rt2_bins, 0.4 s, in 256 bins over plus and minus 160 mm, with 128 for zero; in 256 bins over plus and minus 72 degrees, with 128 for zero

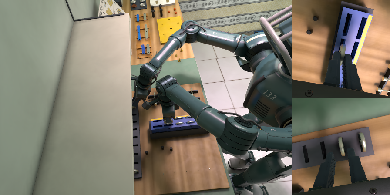R 626 -154 84, 42 0 -91, 0 -100 0, 22. L 480 7 141, 0 0 -100, -1 -100 0, 6. Base. Camera 522 566 969, 4 -64 -77, -99 7 -11

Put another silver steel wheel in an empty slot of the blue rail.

0 133 128 118 128 128 128 203 128 128 113 128 128 128 254 128 128 128
